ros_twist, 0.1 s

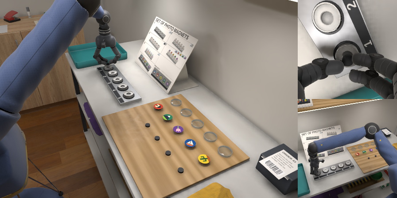R 673 355 50, 1 1 -100, -87 50 0, 10, tips 0 -17 159, 15 17 161, -15 14 159. Base. Camera 338 -868 672, 36 74 -57, 90 -44 0

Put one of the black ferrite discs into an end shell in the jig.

twist: {linear: {x: -0.002, y: -0.002, z: -0.021}, angular: {x: 0.00, y: 0.00, z: 0.00}}
gripper: {position: 0.000}
thumb: {thumb_x: 0.000, thumb_y: 0.000, thumb_z: 0.000}
index: {index_x: 0.000, index_y: 0.000, index_z: 0.000}
middle: {middle_x: 0.000, middle_y: 0.000, middle_z: 0.000}
cmd_vel: {linear: {x: 0.000, y: 0.000}, angular: {z: 0.00}}
